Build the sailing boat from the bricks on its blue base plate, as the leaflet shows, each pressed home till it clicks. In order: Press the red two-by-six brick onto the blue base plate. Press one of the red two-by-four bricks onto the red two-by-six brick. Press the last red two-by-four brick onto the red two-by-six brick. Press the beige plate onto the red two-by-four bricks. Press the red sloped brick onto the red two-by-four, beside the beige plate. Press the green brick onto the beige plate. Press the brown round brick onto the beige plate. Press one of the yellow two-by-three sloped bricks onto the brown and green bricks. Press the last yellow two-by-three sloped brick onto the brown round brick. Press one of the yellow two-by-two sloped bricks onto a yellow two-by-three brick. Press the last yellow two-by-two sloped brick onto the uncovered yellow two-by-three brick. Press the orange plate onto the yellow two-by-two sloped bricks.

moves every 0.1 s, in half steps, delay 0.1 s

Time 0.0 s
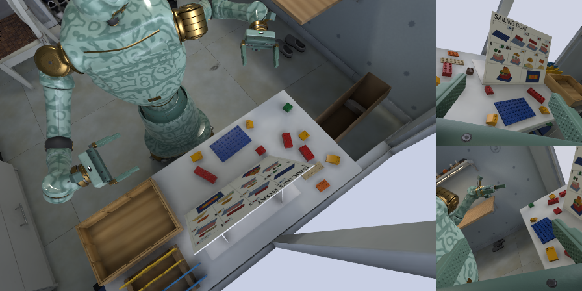C568 R413671318583511555550528418110e328702335 L522678401501517402402479495110e469694499

hold
R497496501
R493490502
R479472505
R463448507 L499498502
R449430511
R440420511
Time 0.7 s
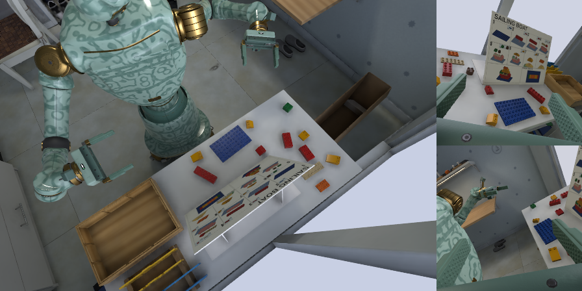C568 R409665318583511555550528418110e325700335 L522678401501517402402479495110e469694499

R436416510
R436412512
R437412513e483462483
R437412513e485460484
R440420511e484456485
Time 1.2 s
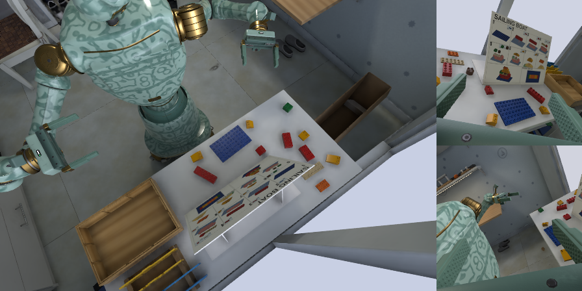C568 R393643321583512554550528418110e318690331 L522678401501517402402479495110e469694499

R444426511
R460444508
R477468504
R491486501
hold
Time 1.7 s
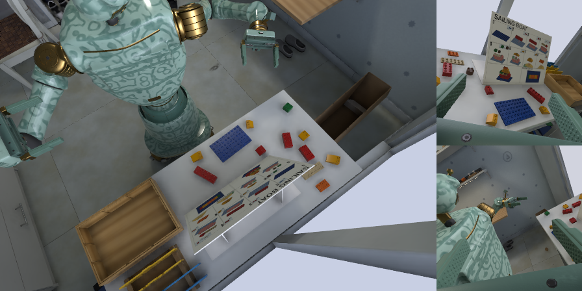C568 R381627323583512554550528418110e314680328 L522678401501517402402479495110e469694499

R499498502
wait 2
L498500499
L498500495499502504500
L493502489498504510500
L488504481498506516500
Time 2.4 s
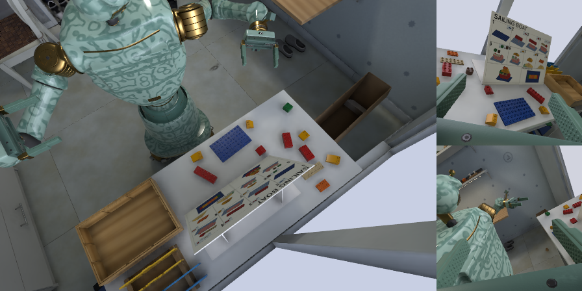C568 R380626323583511555550528418110e314680328 L521678400500517401403478496110e469694499

L482504474495508524500
L474506467495512530500e525514486
L470508461497516535500e532516484
L462508453499518542500e539514481
L455508449500522549500e545512478
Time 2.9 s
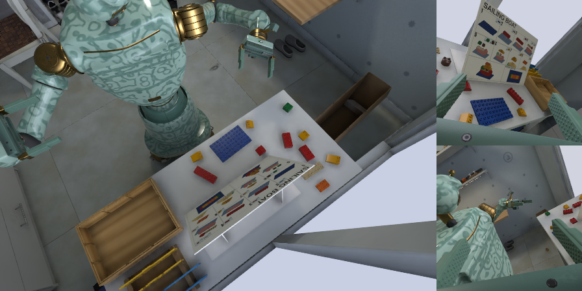C568 R380626323583511555550528418110e314680328 L516680393487513402411456506110e475696496

L446508445505526553500e550514474
L440508445510528557500e554512471
L431510446516530560500e556512466
L419512448521536557500e562508461
L408514450528542549500e573504453
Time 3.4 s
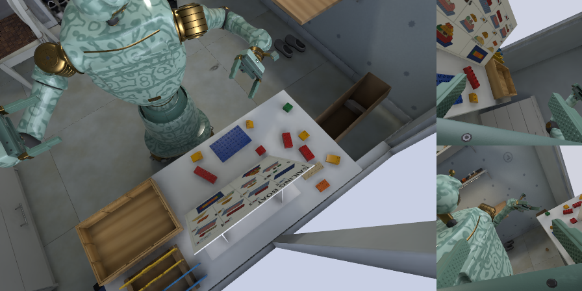C568 R380626323583511555550528418110e314680328 L501682378460506409447417518110e488700489

L399520455536548535500e587498441
L398530465540550513500e593490429
L405542479544550491500e600476418
L421552494549548478500e599460414
L444558502550540470500e588452414
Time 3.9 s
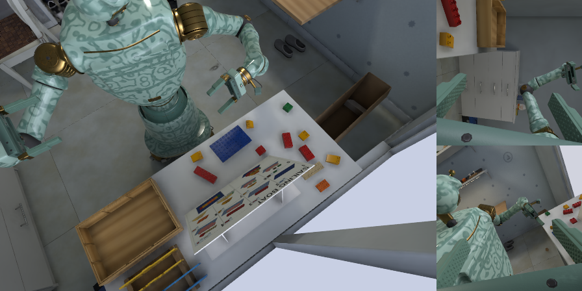C568 R380626323583511555550528418110e314680328 L475690367424520437473404502110e511698472

L464552504546526475500e563464423
L472538494537512486500e534492432
L466520483529506498500e511520431
L456508475522504504500e500534427
L449502472522504504500e496534421
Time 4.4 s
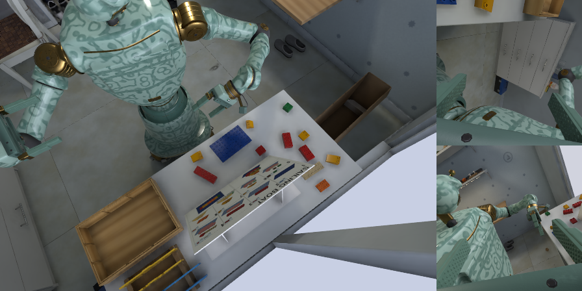C568 R380626323583511555550528418110e314680328 L464701366419549468457413475110e524694451

L445500471523506502500e495528412
L442498472520508497500e494518408
L441498475520510493500e496508404
L441498480519510488500e495496400
L445500481519510484500e495486400
